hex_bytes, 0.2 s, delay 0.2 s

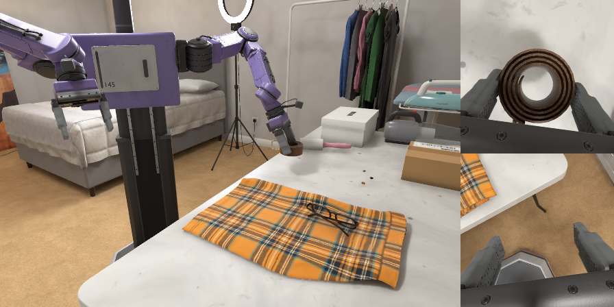R -356 184 700, 30 87 -39, -80 1 -61, 92. L 212 350 1025, 39 91 -17, -40 0 -92, 89. Camera 444, -1 34 94, 100 2 0

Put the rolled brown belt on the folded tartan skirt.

800800800800800800063822AB980F7EE81684A19A
